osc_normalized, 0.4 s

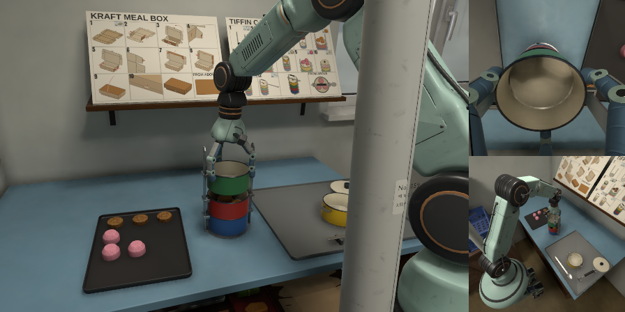R 492 184 185, -1 5 -100, 45 89 4, 113, tips 0 -71 147, 53 26 147, -55 29 147. Base. Camera -277 431 545, 88 -31 -37, -32 -95 3

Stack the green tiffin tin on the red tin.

[0.001, 0.000, -0.072, 0.000, 0.000, 0.000, -0.37, 0.000, 0.006, 0.000, 0.000, 0.000, 0.000, 0.000, 0.000, 0.000, 0.000, 0.000, 0.000]
